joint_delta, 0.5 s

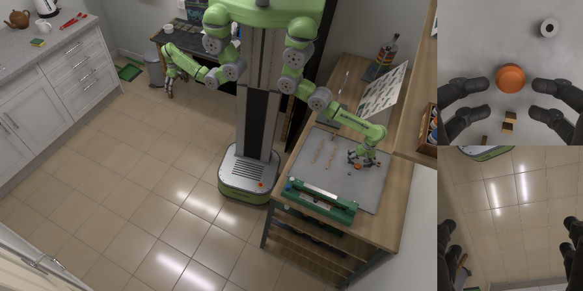R joints 101 -36 72 78 119 150 36, 21 -513 143, 0 0 -100, 95 -31 0, 126, tips 18 -74 147, 18 74 147, -18 74 147, -18 -74 147. L joints 76 -4 67 20 31 -99 45, 189 639 20, 0 0 -100, 2 -100 0, 44, tips 19 30 131, 18 -30 131, -18 -30 131, -18 30 131. Torso joints 792. Base. Camera 1269 261 1341, -57 -23 -79, -33 94 -4

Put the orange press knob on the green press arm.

Rr500500500 L500511474498490525489501t500500500i500500500m500500500r500500500 B500500500
